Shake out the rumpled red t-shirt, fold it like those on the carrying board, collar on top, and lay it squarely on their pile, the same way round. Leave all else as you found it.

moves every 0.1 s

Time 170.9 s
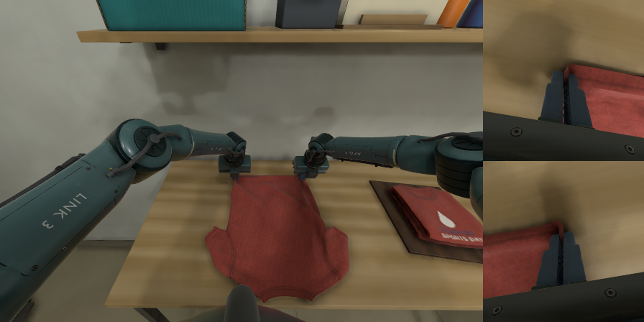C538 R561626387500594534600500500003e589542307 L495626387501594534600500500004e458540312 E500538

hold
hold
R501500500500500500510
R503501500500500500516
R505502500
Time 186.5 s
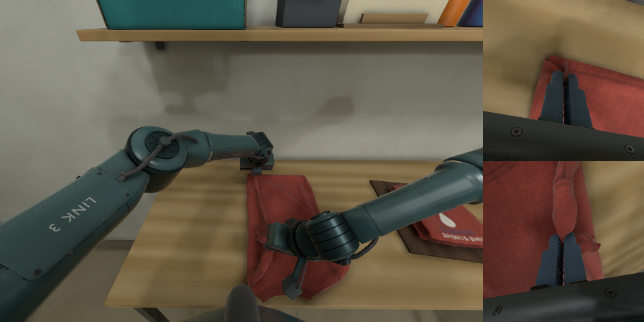C538 R520615312470588537407464511004e601531299 L514619387500588548600500500004e465542310 E500538

R509515500499504504500e519526488 L504509500502500500500e503510499
R506513500498504504500e514520489 L502508500502500500500e502508499
R504507500
hold
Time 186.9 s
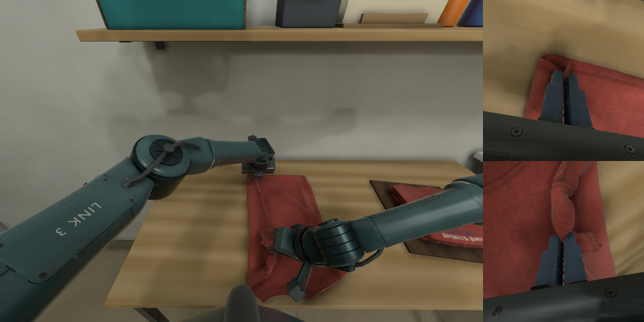C538 R523620312468588536410461516004e608539295 L515622387500587550600500500004e466546310 E500538

hold
hold
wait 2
R499500499496502505500
R499500499491504511500 L500501500
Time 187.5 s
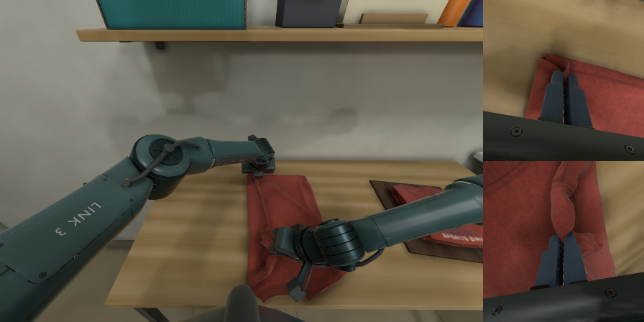C538 R523620312466588535411459518004e609539294 L515622387500587550600500500004e466545310 E500538

R501500500489506513500 Le497505500
R502499501489506513500 L501502500
R502498501489505512500
R503498502489505512500e512499487 L500501500
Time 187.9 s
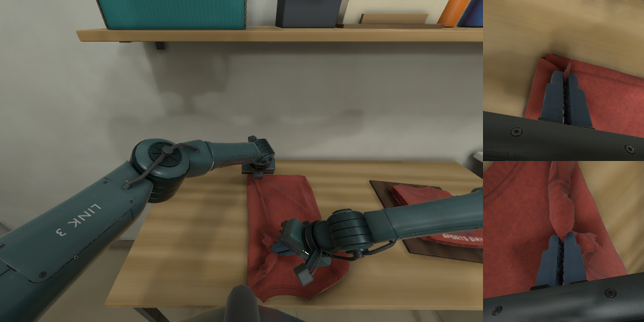C538 R523620312453585524422447533004e615539288 L515622387500587550600500500004e466547310 E500538

R502498502489505513500e512503485 L501502500e498505499
R502498502489505513500e512506485 Le498506499
R501498501489505513500e510506487
R501499500489505512500
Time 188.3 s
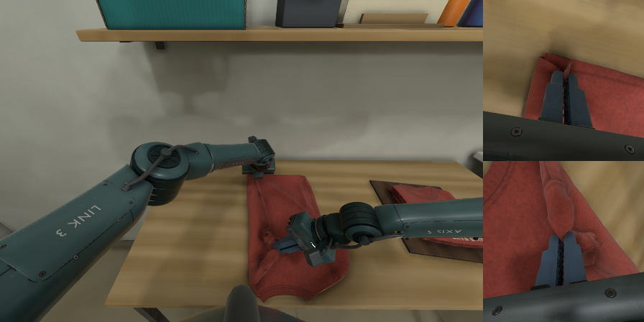C538 R524619313438577515436440548004e620541282 L515623387500587550600500500004e465549310 E500538

R501500500494504507500 L500501500
R500502500498501503500
R500504499 L500500500
R500504500500500500500
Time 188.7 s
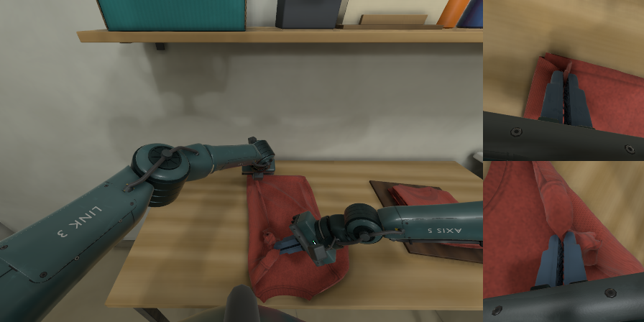C538 R524620313433574512442438553004e621542281 L515623387500587550600500500004e465549310 E500538

hold
hold
hold
hold
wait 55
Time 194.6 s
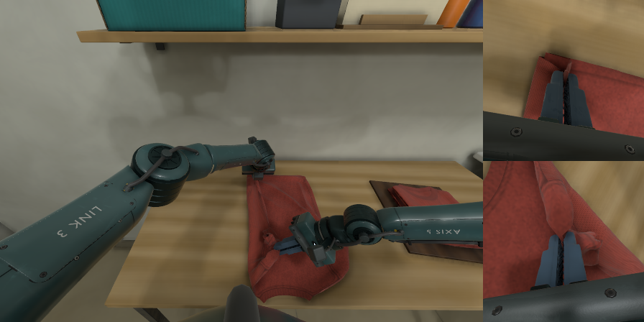C538 R524620313434574512442439553004e621542281 L515623387500587550600500500004e465549310 E500538

R501500500500500500505 L501500500500500500505
R501500500500500500512 L502500500500500500511
L503501500
R501500500500500500508 L504501500500500500510
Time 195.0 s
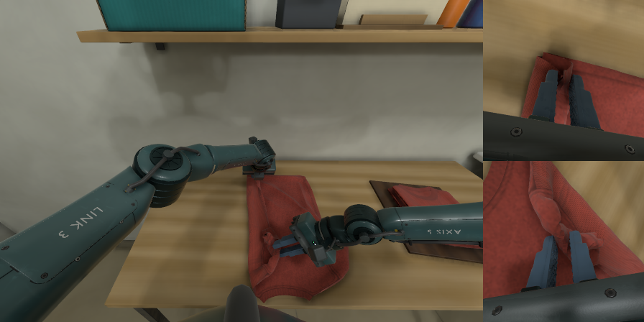C538 R524620313434574512442439553016e621542281 L516623387500587550600500500015e466550309 E500538

L505501499
R502500500 L505500500
R505499500 L507500500501500500500
R509498500500500500504 L509500498503500500500
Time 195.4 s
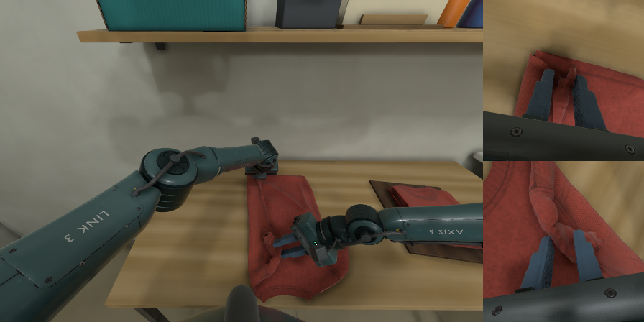C538 R525620313434574512442439553024e621542280 L518623387500587550600500500023e469551308 E500538

R514497500 L510499497
R517496500 L510498496503501500500
R519494500 L509499495503501500500
R521493500499501499504 L507498494502500500504e497498501
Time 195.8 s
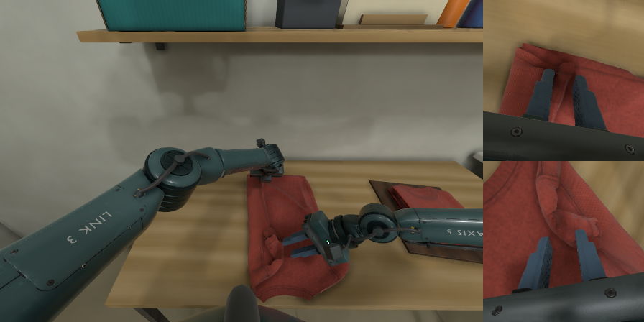C538 R532618313434574512442438553028e626541273 L522623386501584554600500499023e470550308 E500538

R523492501498502494500 L503496492499501500500e493496504
R526490502498504490500e508495482 L500492490497504500503
R529487504498506487500 L497485488495505501500
R532484506497506487504 L497480486494505501504
